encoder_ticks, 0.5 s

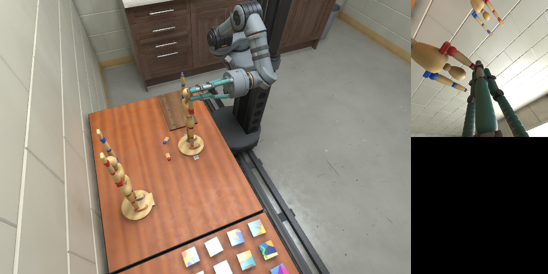R joints -26 -66 40 99 -130 115 -75, 481 464 372, 100 2 7, -2 100 8, 21. Torso joints 691. Base. Camera 666 1048 920, -23 -56 -79, -93 37 0
1754,1295,2508,3171,574,3352,1199,21,691,0,0,2048

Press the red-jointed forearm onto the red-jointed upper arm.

1753,1297,2501,3170,578,3353,1194,0,691,0,0,2048
